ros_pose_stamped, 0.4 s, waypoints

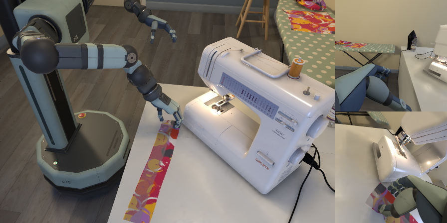R 547 -309 772, -1 0 -100, 99 -15 -1, 40, tips 13 13 105, 18 66 105, 4 66 105, -11 66 102. L 471 47 884, 31 -69 -65, -90 -43 3, 81, tips 13 10 103, 18 -89 104, 3 -89 105, -11 -90 102. Camera 641 -975 1424, -11 73 -67, 99 15 0
right_pose: {position: {x: 0.5471, y: -0.3089, z: 0.7723}, orientation: {x: -0.759, y: -0.651, z: 0.005, w: 0.006}}
right_gripper: {position: 0.0398}
right_thumb: {thumb_x: 0.0126, thumb_y: 0.0134, thumb_z: 0.1047}
right_index: {index_x: 0.0176, index_y: 0.0656, index_z: 0.1051}
right_middle: {middle_x: 0.0035, middle_y: 0.0660, middle_z: 0.1053}
right_ring: {ring_x: -0.0107, ring_y: 0.0657, ring_z: 0.1018}
left_pose: {position: {x: 0.4712, y: 0.0469, z: 0.8842}, orientation: {x: 0.770, y: -0.482, z: 0.346, w: 0.234}}
left_gripper: {position: 0.0806}
left_thumb: {thumb_x: 0.0126, thumb_y: 0.0103, thumb_z: 0.1033}
left_index: {index_x: 0.0178, index_y: -0.0890, index_z: 0.1043}
left_middle: {middle_x: 0.0033, middle_y: -0.0895, middle_z: 0.1053}
left_ring: {ring_x: -0.0106, ring_y: -0.0901, ring_z: 0.1021}

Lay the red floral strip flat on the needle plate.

right_pose: {position: {x: 0.5514, y: -0.3100, z: 0.7522}, orientation: {x: -0.759, y: -0.651, z: 0.005, w: 0.006}}
right_thumb: {thumb_x: 0.0128, thumb_y: 0.0135, thumb_z: 0.1049}
right_index: {index_x: 0.0176, index_y: 0.0658, index_z: 0.1051}
right_middle: {middle_x: 0.0035, middle_y: 0.0662, middle_z: 0.1053}
right_ring: {ring_x: -0.0106, ring_y: 0.0658, ring_z: 0.1018}
left_pose: {position: {x: 0.4713, y: 0.0469, z: 0.8840}, orientation: {x: 0.770, y: -0.482, z: 0.346, w: 0.234}}
